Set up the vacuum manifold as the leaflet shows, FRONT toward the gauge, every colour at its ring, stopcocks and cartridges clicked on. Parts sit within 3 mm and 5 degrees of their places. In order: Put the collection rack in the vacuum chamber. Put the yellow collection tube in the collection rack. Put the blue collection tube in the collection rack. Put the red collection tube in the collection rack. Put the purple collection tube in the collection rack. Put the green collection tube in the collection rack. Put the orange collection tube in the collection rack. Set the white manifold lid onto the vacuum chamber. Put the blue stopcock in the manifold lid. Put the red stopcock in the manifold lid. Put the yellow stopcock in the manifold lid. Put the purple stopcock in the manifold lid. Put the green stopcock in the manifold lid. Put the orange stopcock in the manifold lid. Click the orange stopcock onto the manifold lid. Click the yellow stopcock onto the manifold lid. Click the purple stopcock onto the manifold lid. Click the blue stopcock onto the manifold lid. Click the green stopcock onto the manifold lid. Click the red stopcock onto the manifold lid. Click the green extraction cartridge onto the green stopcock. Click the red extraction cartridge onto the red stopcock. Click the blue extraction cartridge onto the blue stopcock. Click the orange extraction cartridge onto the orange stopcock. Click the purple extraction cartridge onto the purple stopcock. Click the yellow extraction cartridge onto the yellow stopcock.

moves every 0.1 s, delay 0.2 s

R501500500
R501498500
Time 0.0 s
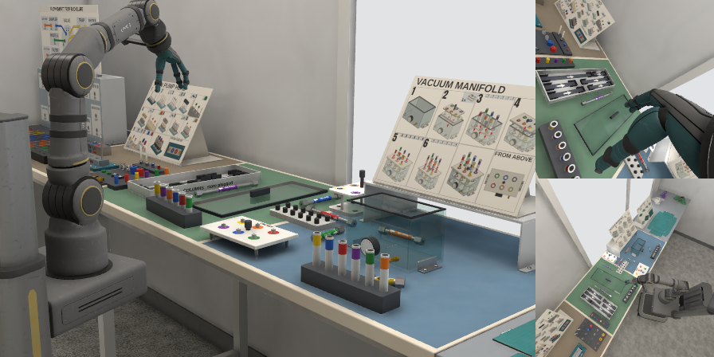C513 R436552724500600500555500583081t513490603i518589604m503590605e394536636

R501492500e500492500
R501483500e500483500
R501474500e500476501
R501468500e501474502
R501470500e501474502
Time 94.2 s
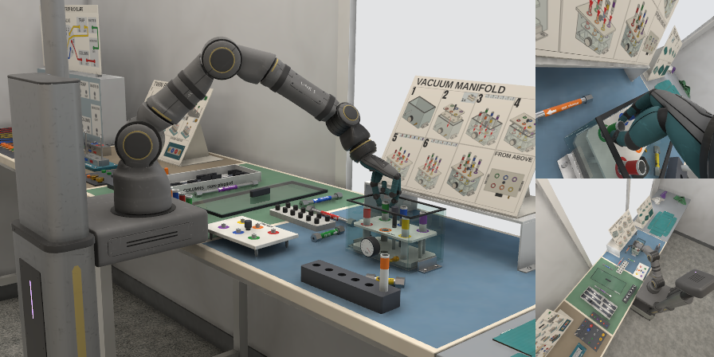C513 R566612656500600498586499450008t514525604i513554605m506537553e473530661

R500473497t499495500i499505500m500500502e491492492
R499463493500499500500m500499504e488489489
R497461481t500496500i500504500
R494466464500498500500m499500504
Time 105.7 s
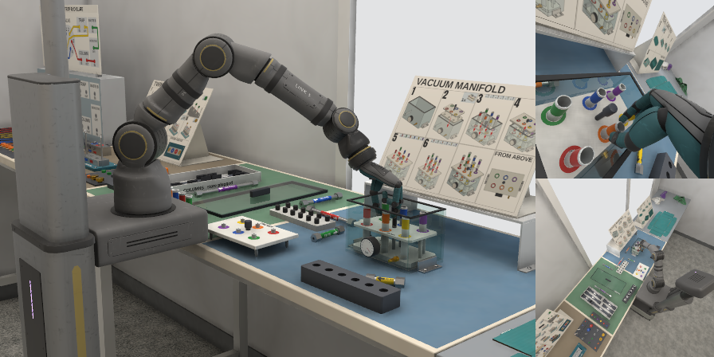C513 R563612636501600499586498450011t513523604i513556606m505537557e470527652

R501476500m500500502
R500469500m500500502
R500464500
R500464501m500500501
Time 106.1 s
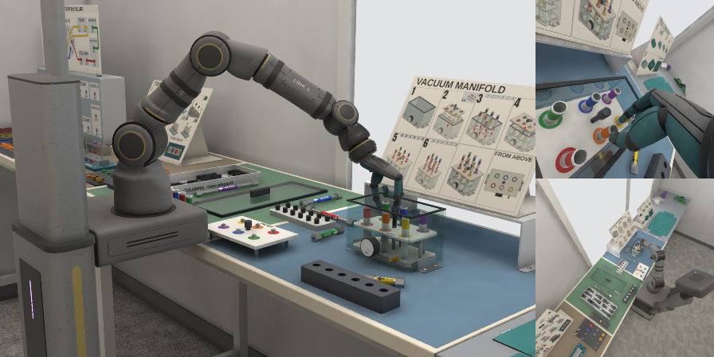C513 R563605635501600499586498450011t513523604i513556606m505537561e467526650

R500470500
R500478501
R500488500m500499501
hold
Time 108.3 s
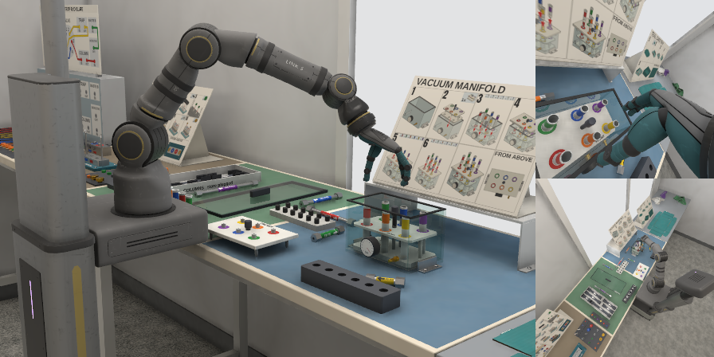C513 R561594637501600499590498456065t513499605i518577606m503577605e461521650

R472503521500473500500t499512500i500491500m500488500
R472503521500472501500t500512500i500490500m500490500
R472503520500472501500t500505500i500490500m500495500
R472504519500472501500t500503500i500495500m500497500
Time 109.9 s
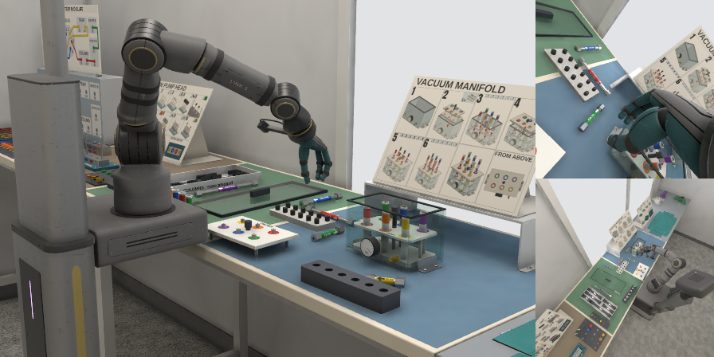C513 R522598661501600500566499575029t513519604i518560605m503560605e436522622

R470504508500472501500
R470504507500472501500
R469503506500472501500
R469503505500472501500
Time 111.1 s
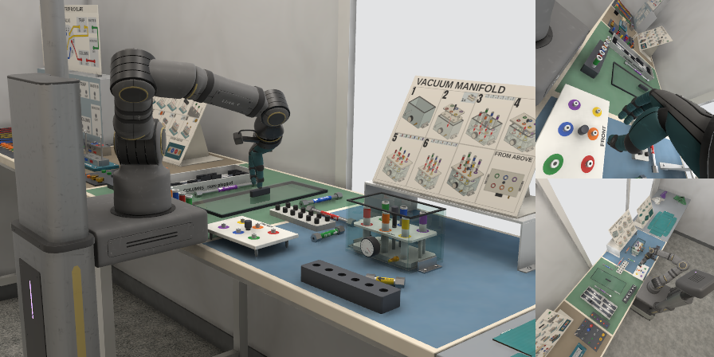C513 R490603665501600500473500596029t513519604i518560605m503560605e432535608

R493531500
R497522501
R500512501
hold
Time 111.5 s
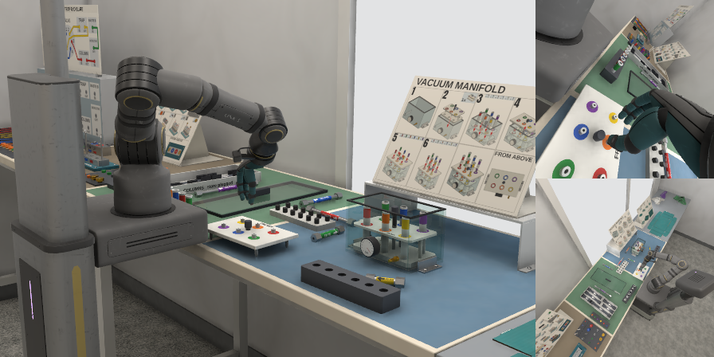C513 R486613665500600500462500592029t513519604i518560605m503560605e436538606

hold
hold
R501507500
R501514500
R501522500
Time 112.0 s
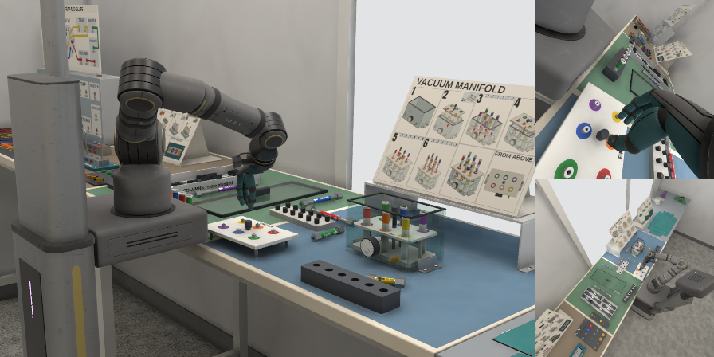C513 R486614665500600500462500592029t513519604i518560605m503560605e437539606

R501525500
R500524500
R500519500
R500512500
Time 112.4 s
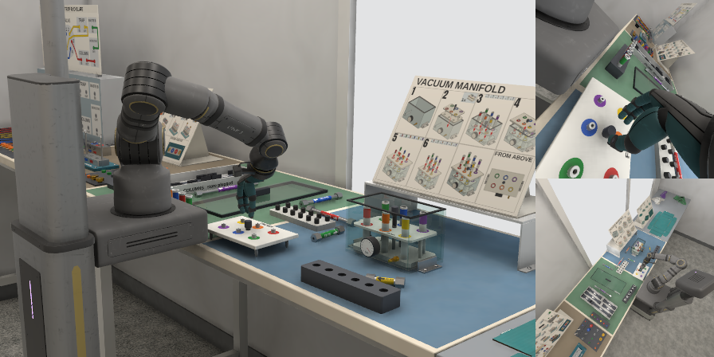C513 R486622665500600500462500592029t513519604i518560605m503560605e440541605

hold
hold
Rt500502500i500497500m500497500
Rt500504500i500495500m500495500
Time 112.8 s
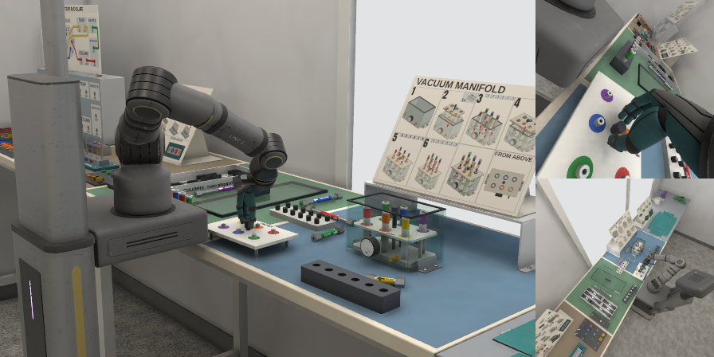C513 R486626665500600500462500592029t513519604i518560605m503560605e441542605

Rt500504500i500495500m500495500
Rt500504500i500495500m500495500
Rt500504500i500495500m500495500
Ri500495500m500495500
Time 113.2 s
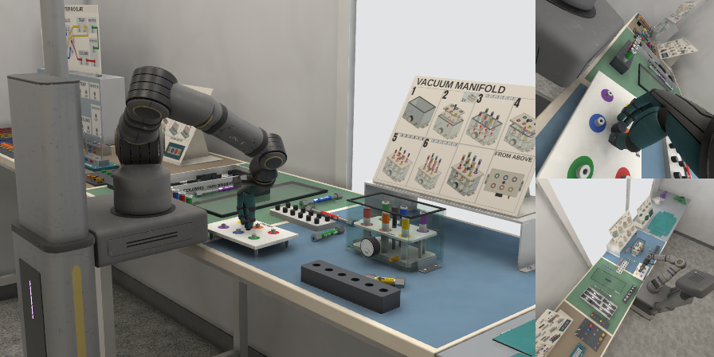C513 R486626665500600500462500592019t513523604i518554605m503555605e441542605

Rt500503500i500495500m500495500
Rt500504500i500501500m500495500
Rt500503499i500497499m500499499
Rt501509497i500493497m500498498
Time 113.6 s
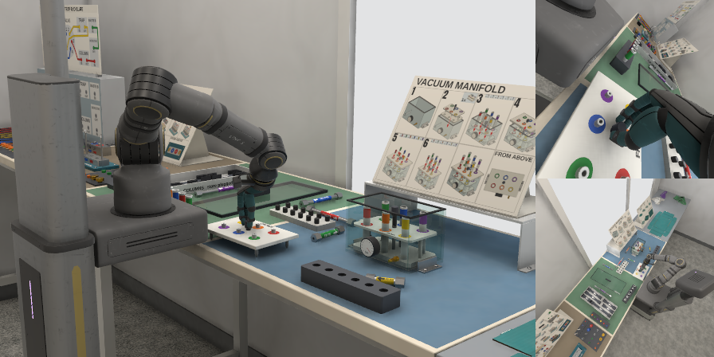C513 R486626665500600500462500592013t513525605i518551606m503550606e441542605

Rt501515495i499490496m500496497
Rt501511497i499493498
R501498501
R501493501t501511497i500493498m501496499
R501488501
R500485500
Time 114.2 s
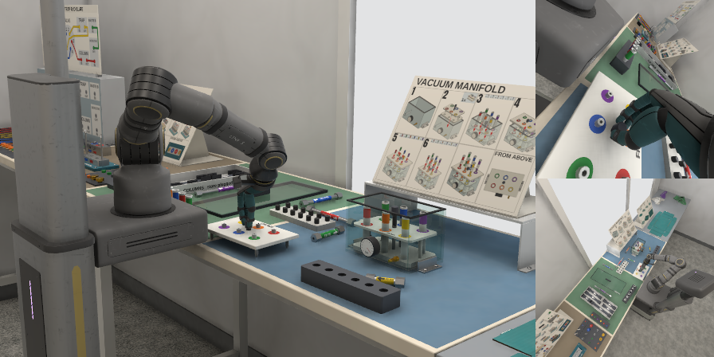C513 R486626665500600500462500592011t513527604i517549605m503550605e441542605

R500485500
R500489500i499492497m500495498
Rt501513496i499491497
R501497501t501515495i499490496m500494497
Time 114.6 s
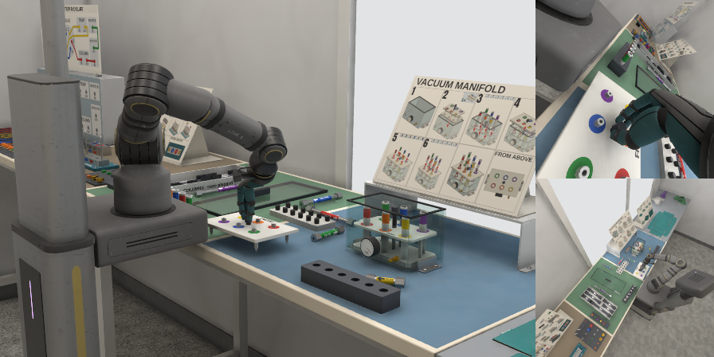C513 R486621665500600500462500592011t513527604i518549605m504550605e439540605

Rt501516494
hold
hold
hold
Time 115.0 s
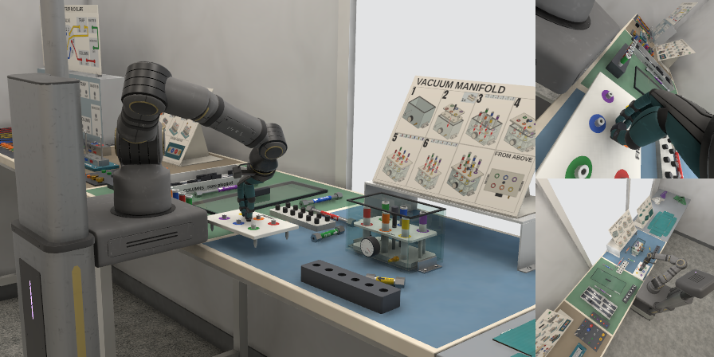C513 R486620665500600500462500592010t513527604i517549605m503550605e439540606

R500489500
R501477499500501500500
R504460496500504500500
R507448492500507500500
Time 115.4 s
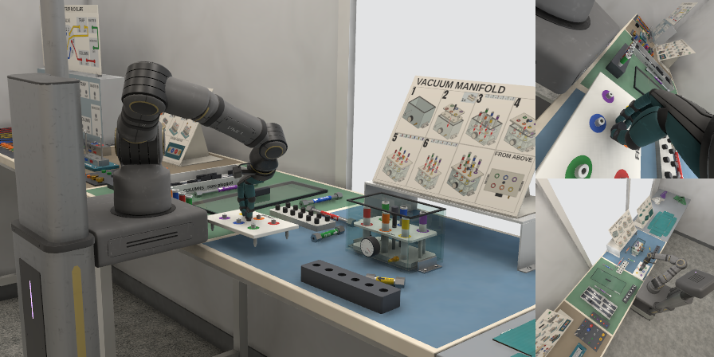C513 R486618665500600500462500592010t513527604i517549605m503550605e437539606

R512445486500512500500
R517449481500517500500
R522460477501522500500
R524470475501525500500
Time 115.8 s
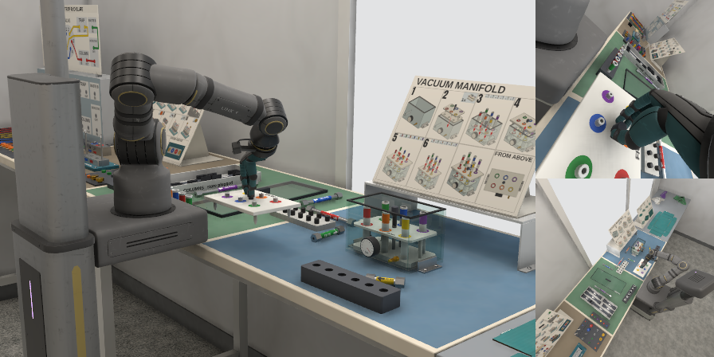C513 R489602662500600500471500596010t513527604i517549605m503550605e429535608

R526480474501527500500
R527487473500528500500
R527492474500528500500
R527495476500528500500
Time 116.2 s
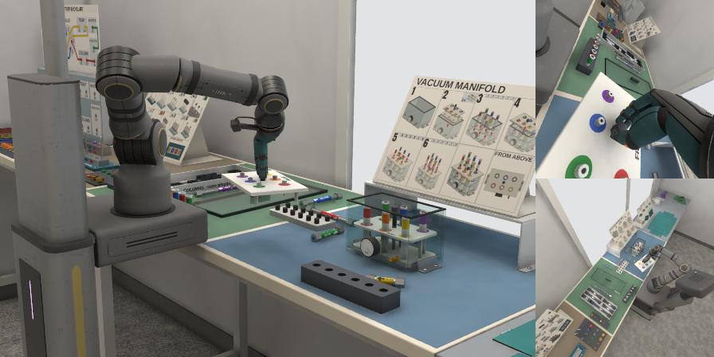C513 R497592653500600501501499600010t513527604i517549605m503550605e424532610

R527496478500528500500
R528495479500528500500
R528495480500528499500
R527495481500529499500
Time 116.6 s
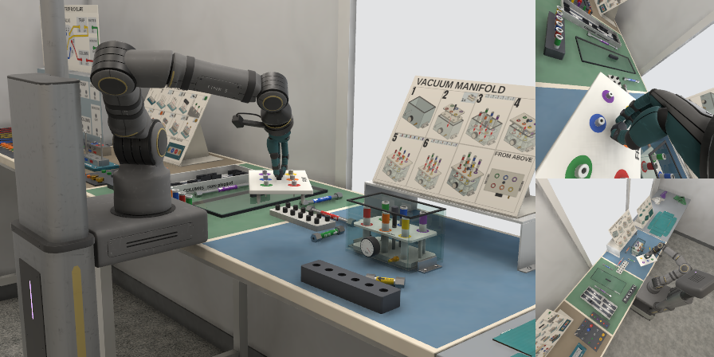C513 R506590644500600501533499594010t513527604i517549605m503550605e423530612

R527495483499529499500
R527495485499529500500
R527495487500528500500
R527495488500528499500
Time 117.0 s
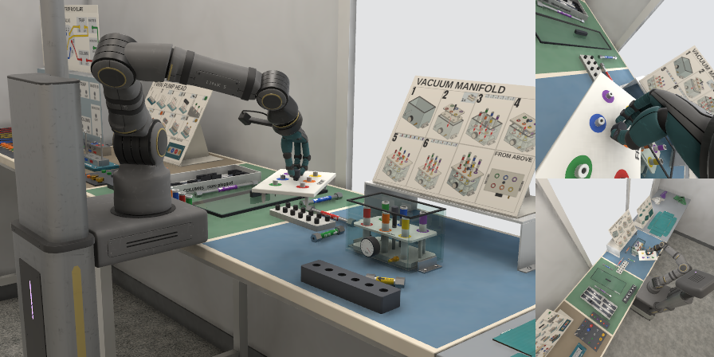C513 R515589637501600501563499577010t513527604i517549605m503550605e424526617

R527495489500528499500
R527495491499528499500t500515495
R526495493500528500500
R526496494500529500500
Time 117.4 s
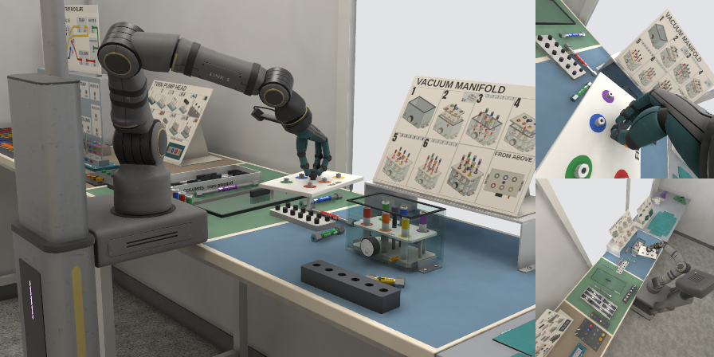C513 R524587633501600500585499552010t513527604i517549605m503550605e428521624

R526496495500529499500
R527495497499529499500
R527495498499528499500
R527494500499528500500
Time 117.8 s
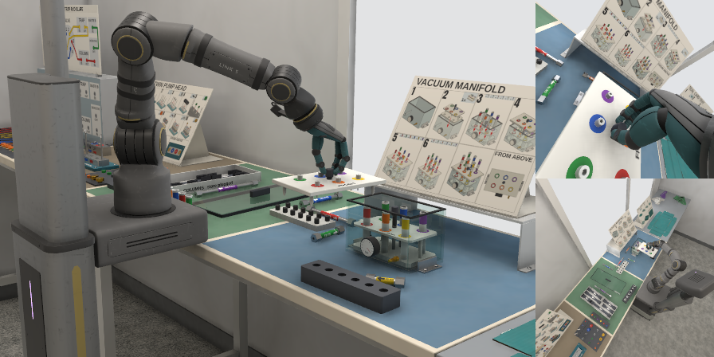C513 R533586630501600500598499520010t513527604i517549605m503550605e434516634

R526494501499528499500
R526494503499528499500
R526494504499529499500
R526495505500529500500
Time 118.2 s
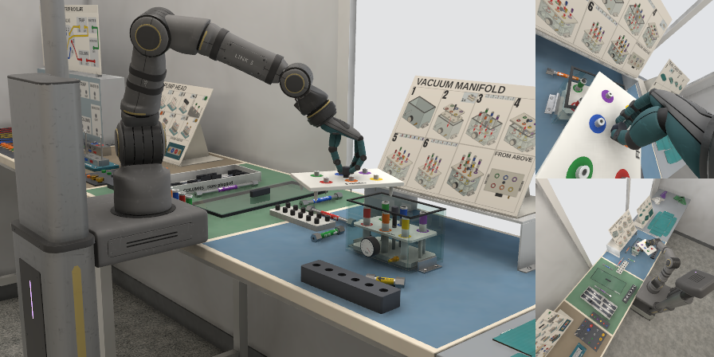C513 R542585630501600499599499487010t513527604i517549605m503550605e442514643

R526495507499529500500
R526496508499529500500
R526495510499529499500
R526496511499529499500
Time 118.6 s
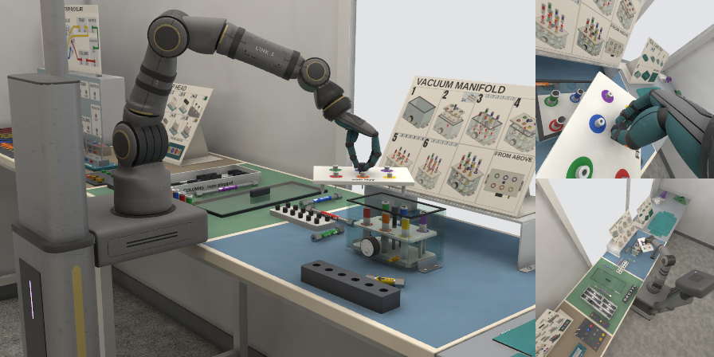C513 R550583631501600499589499455010t513527604i517549605m503550605e451517646

R526496512499529499500
R526496514499529500500
R526497515499528500500
R524500516499527500500
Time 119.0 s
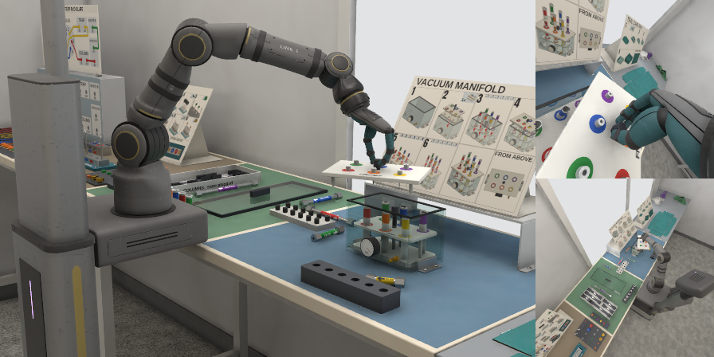C513 R559582635501600498569498427010t513527604i517549605m503550605e464523649

R520511515499523500500
R515521512500518499500
R510526508500511499500
R505523504
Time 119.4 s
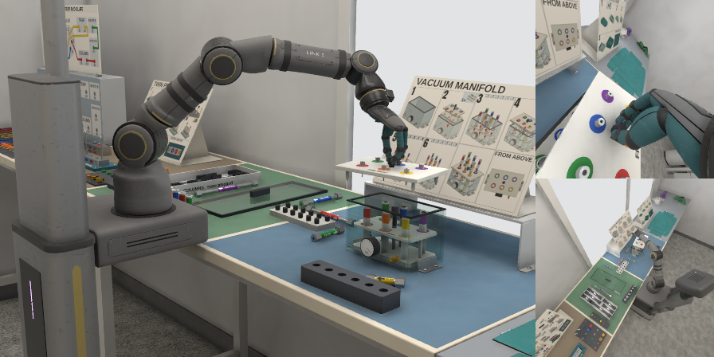C513 R567584639499600497544498410010t513527604i517549605m503550605e477535654

R502515501e505506498
R500507500
R499502500500500500500
hold
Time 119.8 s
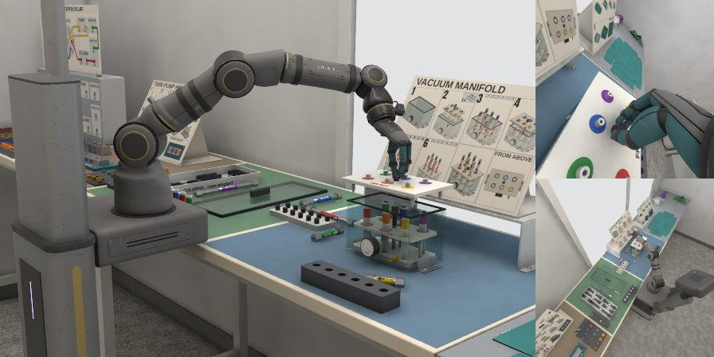C513 R569591641500600497537497407010t513527604i517549605m503550605e480538655

hold
hold
hold
R500502500500502501500
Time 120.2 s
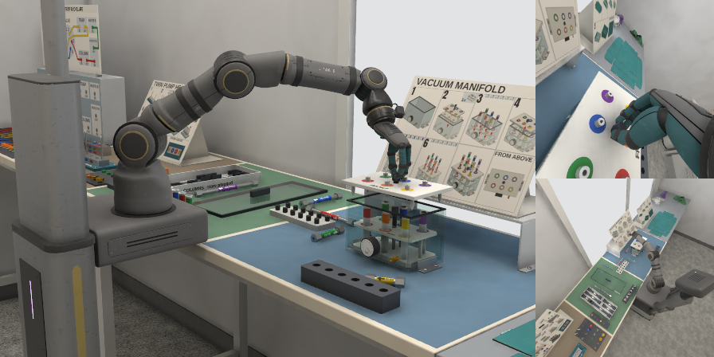C513 R569592641500600497537497407010t513527604i517549605m503550605e479538655

R500505499500503501500
R501508499500503501500
R500508499
R500508500
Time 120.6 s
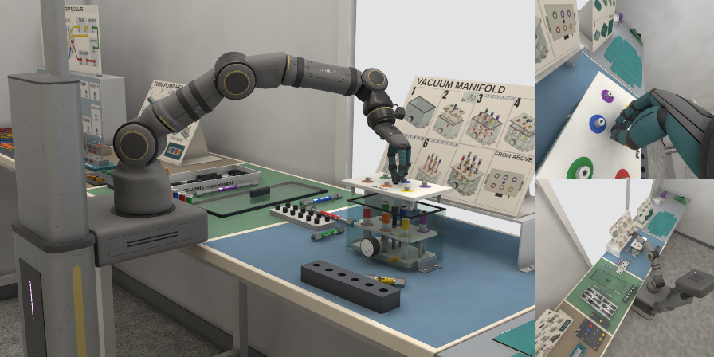C513 R569593641499600497535498406010t513527604i517549605m503550605e481540655

R500507500
R500505500
hold
hold
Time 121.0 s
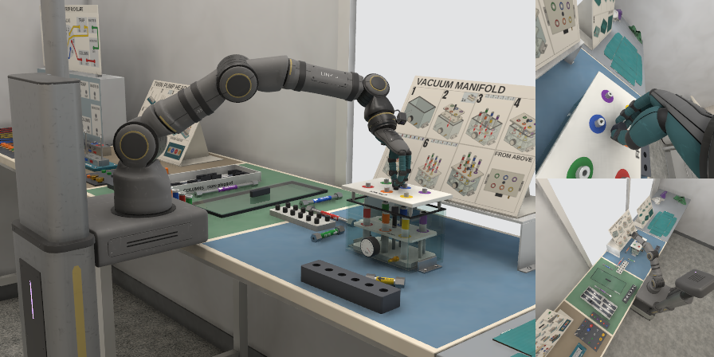C513 R569596641499600497534498406010t513527604i517549605m503550605e481540655

hold
R500503500
R500507501
R500510500
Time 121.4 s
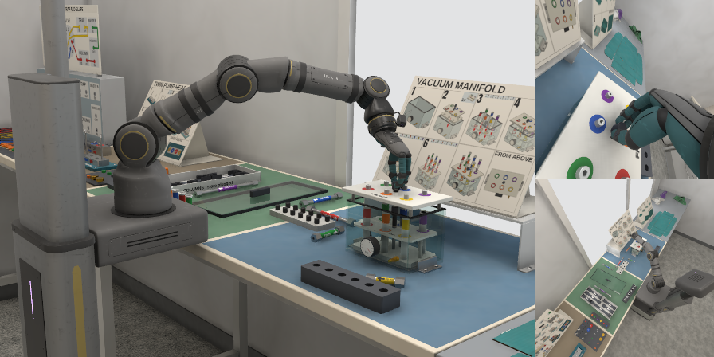C513 R569597640499600497534498406010t513527604i517549605m503550605e481541655

R500509500
R499508500
R499507500
hold
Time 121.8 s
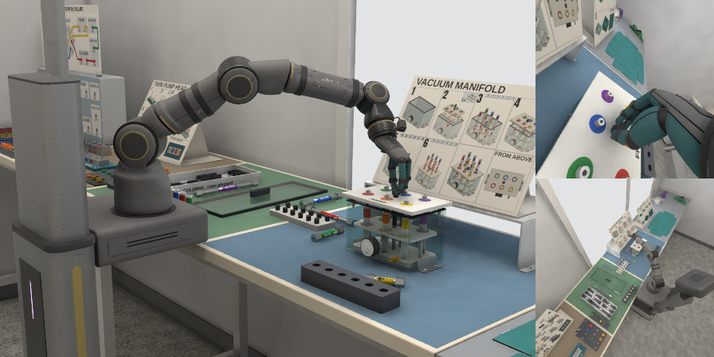C513 R569600641499600497534498406010t513527604i517549605m503550605e482541655

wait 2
R500501500t501508498i500495499m500496499
Rt500499500i500499500m500499500
Ri500501500m500501500
Rt500499500i500502500m500502500
Rt500499500i500502500m500503500
Rt500498500i500503500m500503500
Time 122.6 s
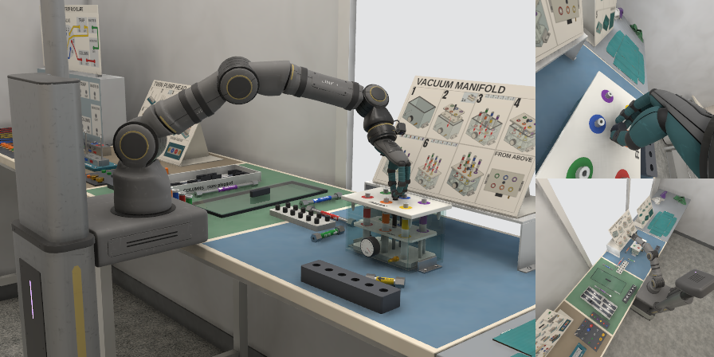C513 R569601640499600497534498406013t513525604i518550605m503551605e482541655

Rt500494500i500507500m500506500
Rt500495500
Rt500497500
hold
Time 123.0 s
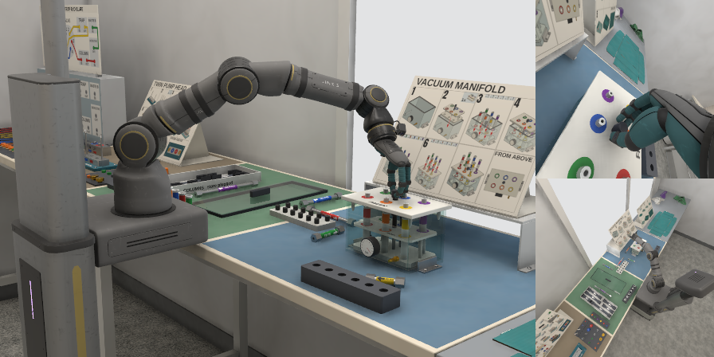C513 R569602640499600497534498406022t512522604i518555605m503556605e482541655

R500496501
R500490501
R500482500
R500474500
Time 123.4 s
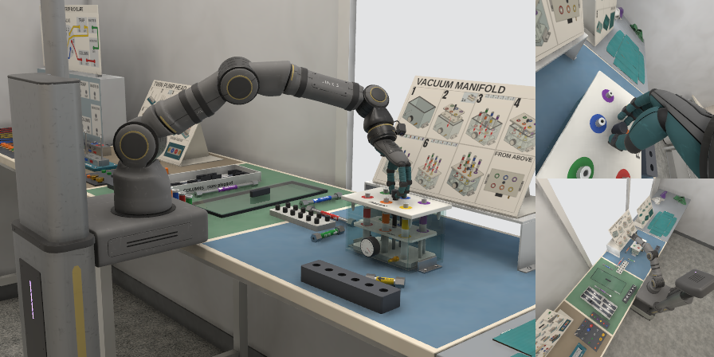C513 R569601641499600497534498406026t512520604i518558605m503558606e482541655

R500473500
R500477500
R500485500
hold
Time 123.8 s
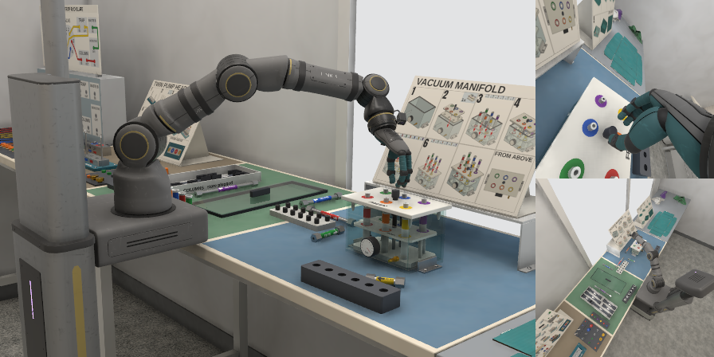C513 R569593641499600497534498406026t512520604i518558605m503558606e481540655

hold
R500499501
hold
hold
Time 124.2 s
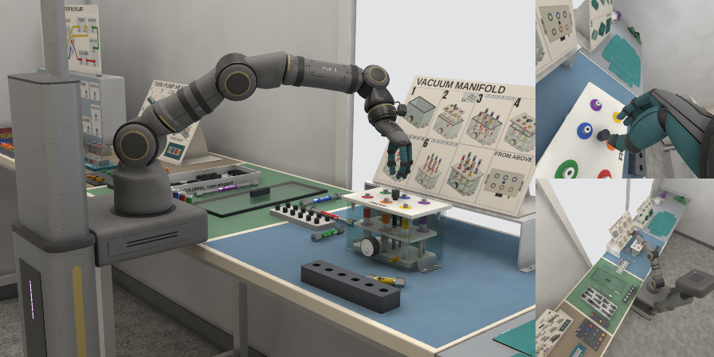C513 R569590641499600497534498406026t512520604i518558605m503558606e480539656

Rt500499500i500502500
Rt500493502i499509502m501493495
Rt500482501i497520501m501483481
Rt501475500i496526499m502479467
Rt500477498i496521497m501487466
Rm501495480
